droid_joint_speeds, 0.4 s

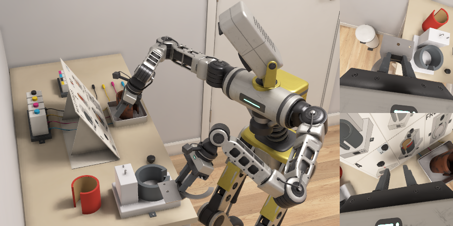R joints 95 92 -87 127 -115 91 78, 378 -451 152, 35 -37 -86, -72 -70 0, 36. L joints 70 24 -47 103 -126 98 32, 532 71 206, 51 -25 -82, -44 -90 0, 29. Torso joints 320. Base. Camera 1419 961 1355, -56 -60 -57, -73 68 1

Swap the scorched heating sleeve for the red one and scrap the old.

[-0.04, -0.90, 0.00, -0.51, -0.01, 0.21, 0.41, 0.67, -0.02, 0.01, -0.01, 0.01, -0.01, -0.01, 0.00, 1.00, 0.007, 0.000, 0.000, 0.000]
